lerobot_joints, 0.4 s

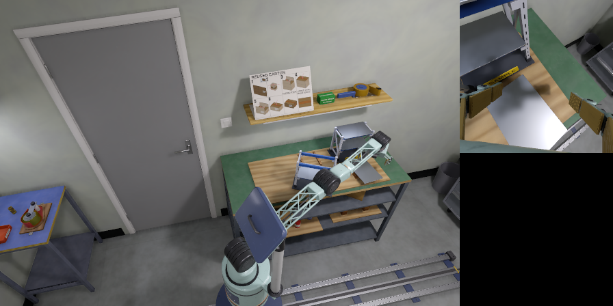R joints 10 -79 3 12 -82 -26, -1186 141 119, -40 -14 -90, -29 96 -1, 169. Torso joints 22. Base. Camera 530 604 1678, -47 -56 -68, -72 69 -8
{"j1.pos": 9.8, "j2.pos": -78.9, "j3.pos": 3.2, "j4.pos": 11.8, "j5.pos": -82.0, "j6.pos": -25.9, "grip.pos": 96, "t1.pos": 22.0, "forward.pos": 0.0, "left.pos": 0.0, "turn_left.pos": 0.0}

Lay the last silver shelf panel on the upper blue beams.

{"j1.pos": 12.4, "j2.pos": -78.9, "j3.pos": 1.6, "j4.pos": 20.9, "j5.pos": -84.4, "j6.pos": -44.9, "grip.pos": 96, "t1.pos": 22.0, "forward.pos": 0.0, "left.pos": 0.0, "turn_left.pos": 0.0}
